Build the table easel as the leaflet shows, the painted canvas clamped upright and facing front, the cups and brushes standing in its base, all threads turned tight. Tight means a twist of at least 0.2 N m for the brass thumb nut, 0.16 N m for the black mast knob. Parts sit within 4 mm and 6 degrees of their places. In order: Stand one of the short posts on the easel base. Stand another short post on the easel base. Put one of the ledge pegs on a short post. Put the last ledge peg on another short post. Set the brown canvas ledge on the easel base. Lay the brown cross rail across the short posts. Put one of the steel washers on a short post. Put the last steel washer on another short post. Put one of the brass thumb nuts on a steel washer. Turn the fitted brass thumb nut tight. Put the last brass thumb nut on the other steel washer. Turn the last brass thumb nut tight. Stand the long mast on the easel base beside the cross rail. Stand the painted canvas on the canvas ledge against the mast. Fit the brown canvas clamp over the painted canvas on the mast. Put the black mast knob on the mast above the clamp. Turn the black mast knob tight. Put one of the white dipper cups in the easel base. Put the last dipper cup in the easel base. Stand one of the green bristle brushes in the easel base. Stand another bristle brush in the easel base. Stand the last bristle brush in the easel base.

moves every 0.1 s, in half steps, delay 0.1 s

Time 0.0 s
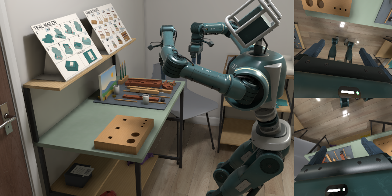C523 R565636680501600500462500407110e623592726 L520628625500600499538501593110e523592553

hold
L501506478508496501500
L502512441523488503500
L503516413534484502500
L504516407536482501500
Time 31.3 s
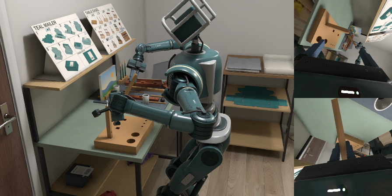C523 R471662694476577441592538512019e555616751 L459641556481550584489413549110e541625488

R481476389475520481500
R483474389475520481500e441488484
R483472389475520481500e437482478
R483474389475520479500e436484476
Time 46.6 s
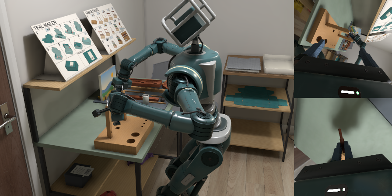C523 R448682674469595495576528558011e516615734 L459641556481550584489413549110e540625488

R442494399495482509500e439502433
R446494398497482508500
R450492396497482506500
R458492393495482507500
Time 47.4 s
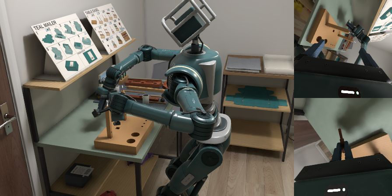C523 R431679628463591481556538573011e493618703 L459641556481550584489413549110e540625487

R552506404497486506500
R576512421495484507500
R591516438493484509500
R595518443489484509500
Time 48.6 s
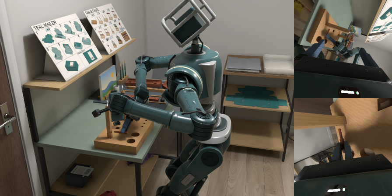C523 R464688586457575449523563574011e489631688 L459641556481550584489413549110e540626487

hold
R500500498
hold
hold
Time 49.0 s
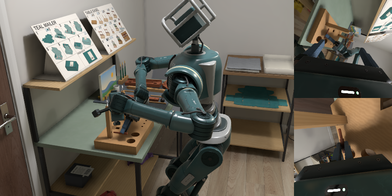C523 R464688586457574448523564573011e489632688 L459641556481550584489413549110e540626487

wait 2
R498500500500500502500
R492502499501502504500
R490502499503502504500
R488502502
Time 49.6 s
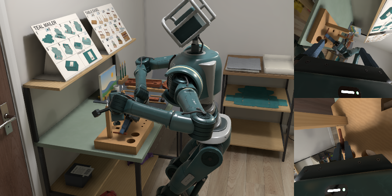C523 R463689586456574449523564573011e489632688 L459641556481550584489413549110e540626488

R488500504500500502500
R490500503
R490500503
R490500503
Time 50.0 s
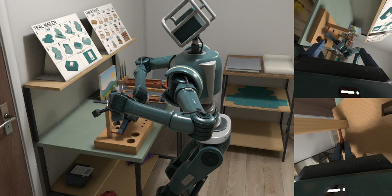C523 R461689586455573449522564573011e489632688 L459641556481550584489413549110e540626488

R488500504e498488500
R488500504e498488498
R490500503e500496500
R490500503
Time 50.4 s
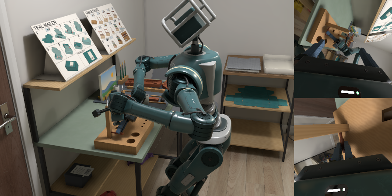C523 R458689587455573449522564573011e489631688 L459641556481550584489413549110e540626487

R490500503
R490500503
R488500504
R488500504
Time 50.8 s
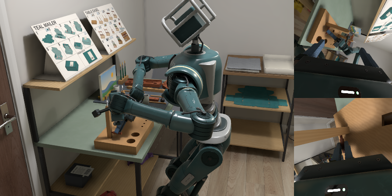C523 R456689588455573449522564573011e489631688 L459641556481550584489413549110e540625487

R490500503
R490498503
R492498501
R496500501
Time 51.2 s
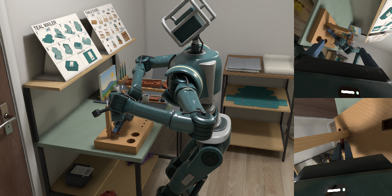C523 R454689588455573449522564573011e489630689 L459641556481550584489413549110e540625487

R498500500
hold
hold
R498500500500500500517
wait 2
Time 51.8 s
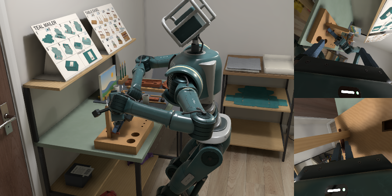C523 R454689588455573449522564573017e489630689 L459641556481550584489413549110e540625487

hold
R507494505
R514480512
R517470520
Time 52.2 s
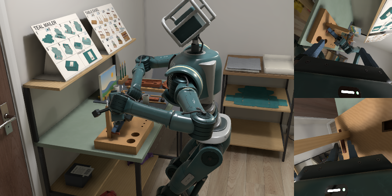C523 R454688589455573449522564573028e489630689 L459641556481550584489413549110e540625487

R521468521e503474524
R516476518
hold
hold
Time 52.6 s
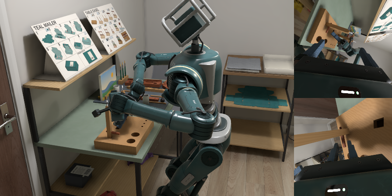C523 R458682593455573449522564573028e490626694 L459641556481550584489413549110e540625487

hold
hold
R512460517505510495500
R519422536511518492500e504436512
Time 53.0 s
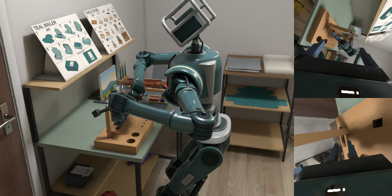C523 R458682593455574450523564574028e490625694 L459641556481550584489413549110e540625487

R503408552511524492500e507424521
R480416563509526491500e514430528
R467420571507526491500
R464426575507524493500
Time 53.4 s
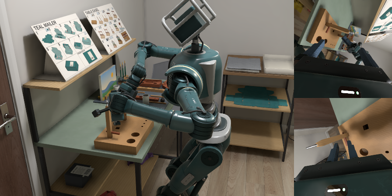C523 R457663605452580464540557572028e491612698 L459641556481550584489413549110e541625487

R460432580507524493500
R459442584505522493500
R458460592503522494500
R463480600503522494500
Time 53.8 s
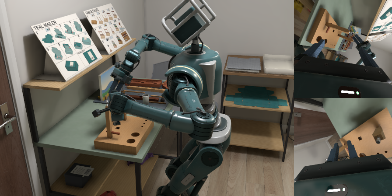C523 R449650622451583475554552567028e497603707 L459641556481550584489413549110e540625487

R483504603505524491500e531496550
R510522604505524489500e538500558
R529534601505526489500e542506561
R537538600504526487500e544512559
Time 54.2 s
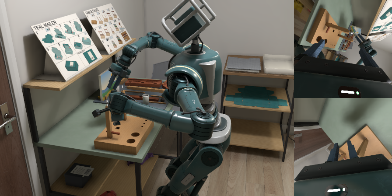C523 R447651644453587486568546557028e504603718 L459641556481550584489413549110e540625487

R541540597504526487500e545512553
R545540597504526485500e549514552
R547540597504526485500e553512550
R547540597504528485500
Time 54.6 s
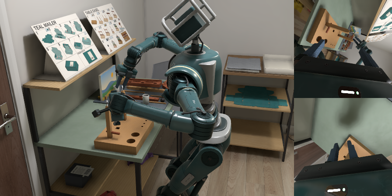C523 R456660665460592497582537544028e514605731 L459641556481550584489413549110e540625488

R547538595506528487500
R549538594506528487500
R551538594504528485500
R551536594504528485500
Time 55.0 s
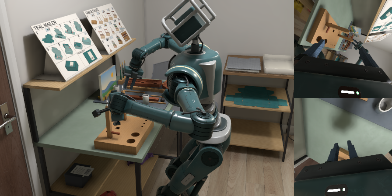C523 R467668685470595507592527527028e526609740 L459641556481550584489413549110e540625488

R553536594506528485500e565514532
R550534588506526487500e560512524
R531520554503516492500e538504513
R513506519501506496500e513502504
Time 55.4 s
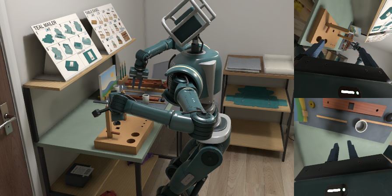C523 R478675704481597515598518509028e540613747 L459641556481550584489413549110e540625488

Re498502500
hold
R498502500
hold
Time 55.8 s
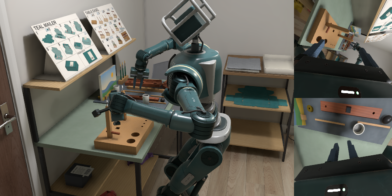C523 R478675704482597516598517508028e542613748 L459641556481550584489413549110e541624487

B500498500
B500493500
B500488500
B500483500
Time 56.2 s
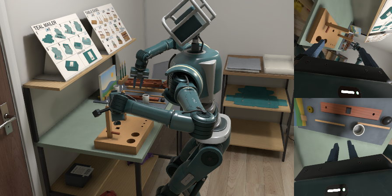C523 R478675706482597516598517508028e542613749 L459641557481550584489413549110e541625489

B499479500
B499474500
B499471501
B500468501
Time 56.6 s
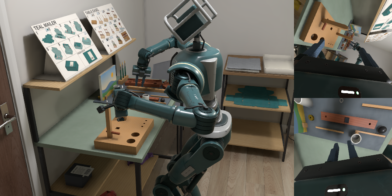C523 R482675715482597516598517508028e545613757 L463641566481550584489413549110e544625497

B500466500
B499464500
B499462500
B499462501
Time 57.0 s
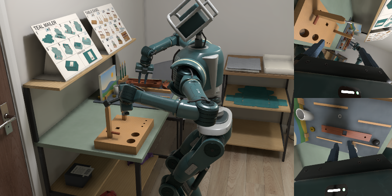C523 R486675729482597516598517509028e549613770 L467641580481550584489413549110e548625510

B499462501
R500500500 B499463500
B499464500
B500467500
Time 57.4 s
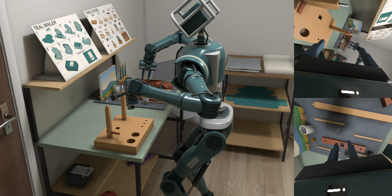C523 R491675744482597516598517509028e554613786 L473641595480550584489413549110e554625526

B500470501
B500473500
B499476500
B499481500
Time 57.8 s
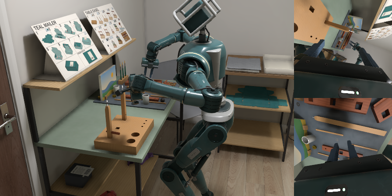C523 R495675756482597516598517509028e558613798 L476641607480550584489413549110e558625538

B499486500
B500490500
hold
hold
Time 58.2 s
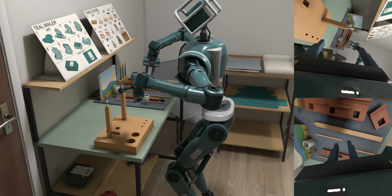C523 R497675761482597516598517509028e560613804 L478641613480550584489413549110e560625544

hold
hold
hold
R525514539501512494500
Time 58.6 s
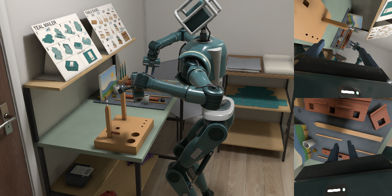C523 R497675761482597516598517509028e560613805 L478641612480550584489413549110e560625545

R550528576505524489500
R567534592504530487500
R568532590504530487500
R570530588506528487500
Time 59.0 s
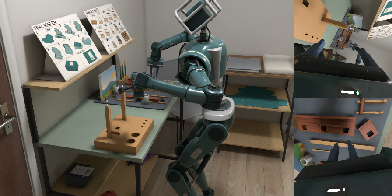C523 R507681776492598520599510493028e571616807 L478641613480550584489413549110e560625545

R571530583507528489500
R563536568505524489500
R551540552503518492500
R532532532503512494500
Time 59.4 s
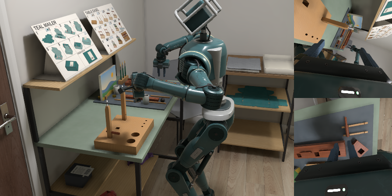C523 R521688792504597524597502475028e586619808 L478641613480550584489413549110e560625545

R521520519501508496500
R511510511
R505506505500502500500
R500502502502502500500
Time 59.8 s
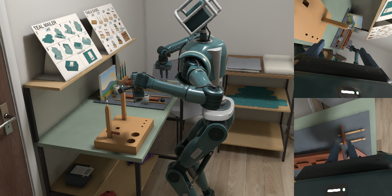C523 R525692796508597524595500470028e590620808 L478641612480550584489413549110e560625545

R500500500
hold
hold
hold
R504518503502498498500
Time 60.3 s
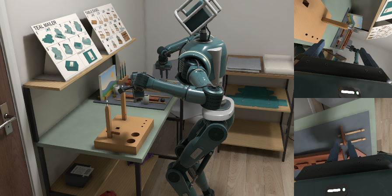C523 R526692796508597525595500469028e589620808 L478641612480550584489413549110e560625545

R507536509503498496500
R507540509
R505532509
R503526508
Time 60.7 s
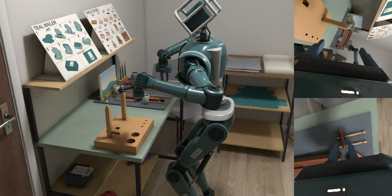C523 R527697797510596526595499470028e588621808 L478641613480550584489413549110e560625545

R503524508e494500501
R501516504e494496501
hold
hold
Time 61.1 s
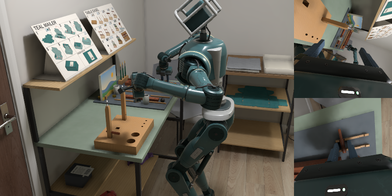C523 R527702799510596526595499470028e588622808 L478641613480550584489413549110e560625545

hold
R500500500500500500472
hold
hold
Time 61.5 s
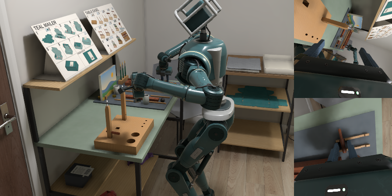C523 R527702799510596526595499470022e587621808 L478641612480550584489413549110e560625545

hold
hold
hold
R500496500
R500490500502500500500
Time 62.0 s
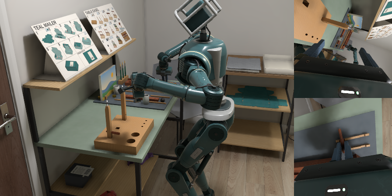C523 R527702799510596526595499470011e587621808 L478641612480550584489413549110e560625545

R500484498
R500482498
R500480500
R500480500
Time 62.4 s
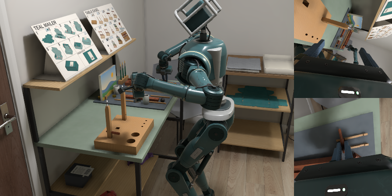C523 R527700798510596527595499470011e588621808 L478641612480550584489413549110e560625545

R500484500
R500490500
hold
R500498500
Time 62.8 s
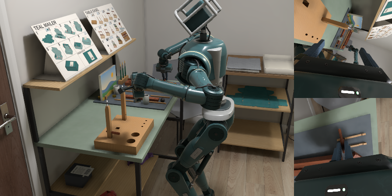C523 R527696798510596527595499470011e589621808 L478641612480550584489413549110e560625545

hold
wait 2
R490464487498492502500
R478432473497484506500
R456438453495480511500
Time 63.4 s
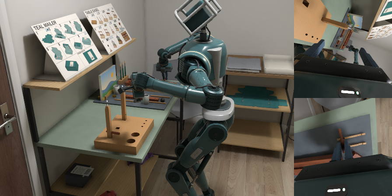C523 R526693797509596527596499472011e590620808 L478641613480550584489413549110e560625545

R435466438493478511500
R424486427491476511500
R425492423492474513500e429488495
R429492421494474515500e430488493
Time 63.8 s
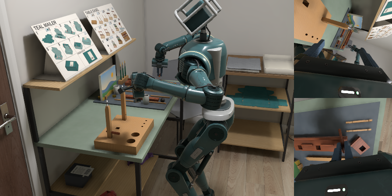C523 R514684786497597523599506487011e581618808 L478641613480550584489413549110e560625545

R433490418494474515500e428490487
R434490414494476515500e434494489
R438488413494476517500e435494484
R444488411494474517500e437496480
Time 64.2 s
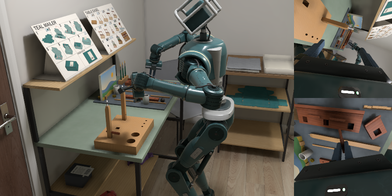C523 R500683768483597517599516505011e566616806 L478641612480550584489413549110e560624545

R448486408492474517500e441496480
R449484406492474517500e440498476
R454484411494476517500e444498475
R472492443497484510500
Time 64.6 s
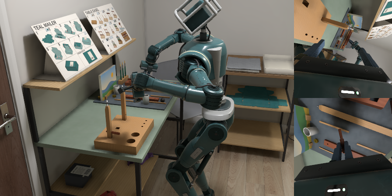C523 R488679749469595508593529522011e552615802 L478641613480550584489413549110e560624545

R489494479
hold
hold
B500500501
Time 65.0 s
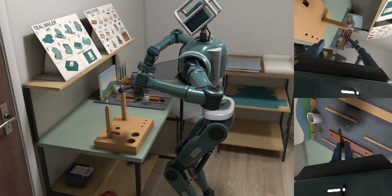C523 R484678742464593504590534528011e548615800 L478641613480550584489413549110e560625545

B498501509
B494501524
B489502541
B486502555
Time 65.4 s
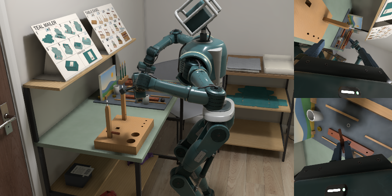C523 R483679738464593503589533531011e545615798 L481641609478550584488414549110e565625544

B483502565
B482501569
B482502568
B484502562
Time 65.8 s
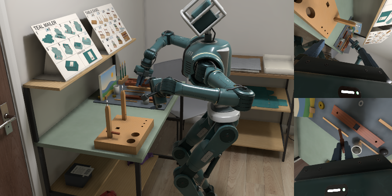C523 R479678717464593497582533546011e529615787 L500641590463550578479413545110e595625541

B487502552
B491501538
B495500521
hold
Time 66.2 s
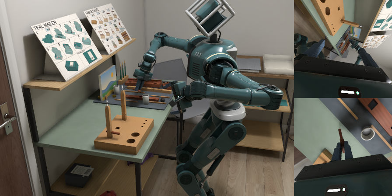C523 R479678699465593491574533559011e517615776 L520641576451550572472413542110e620625543

hold
hold
hold
hold
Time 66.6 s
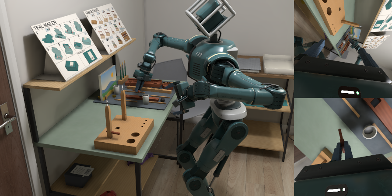C523 R479678698465593491573533559011e516615775 L521641576451550571472413541110e622625543

R502506453495488507500
R506512404489478511500
R506516380488472514500e453520436
R507514382488472514500e457518433
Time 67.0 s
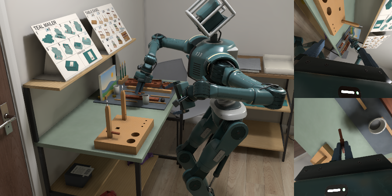C523 R479680688462591485567538564011e512617770 L521641576451550571472413541110e622625543

R509514384486472514500e460518429
R511512384486474516500
R513514383486474516500
R513512383486474514500e476530424
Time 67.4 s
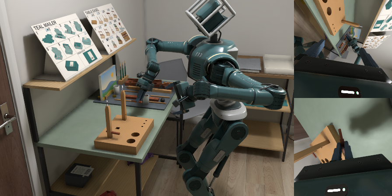C523 R481683664458585469549550571011e503621755 L521641576451550571472413541110e622625543

R509516386488474514500e480526426
R502522395488476514500e487528429
R490520425491482511500e494528452
R480514458495490507500e499520474
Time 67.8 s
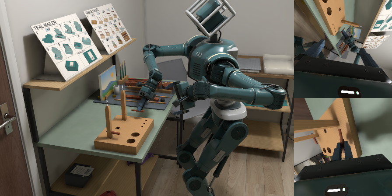C523 R483686640457577453530561573011e499627739 L521641576451550571472413541110e622625543

R480508483497494504500e499506492
R487504490e499502496
R491504495
hold
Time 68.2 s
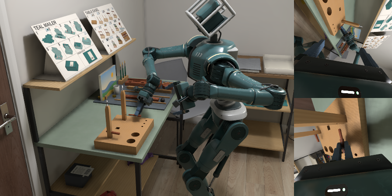C523 R479689634457574449523564573011e499630735 L521641576451550571472413541110e622625543

R498502500
hold
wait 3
R498500500
R494502501500500502500
